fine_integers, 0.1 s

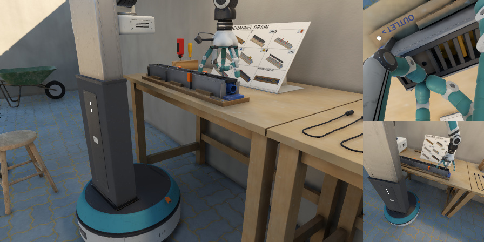R 164 -525 965, 0 0 -100, 100 -2 0, 5, tips 0 -10 134, 90 -30 145, 7 8 133, -7 8 132, -89 -29 145. Base. Camera -600 -1103 1100, 64 69 -34, 73 -69 -1
16418,-52506,96522,22405,22011,25,481,0,-997,13354,9027,-2959,14492,681,840,13332,-690,783,13180,-8944,-2876,14490,0,0,0

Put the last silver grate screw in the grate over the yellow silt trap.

16309,-52384,96233,22684,22284,466,0,0,-579,13025,9014,-2967,14499,328,505,13030,-390,568,12963,-9017,-2882,14505,-19,25,0
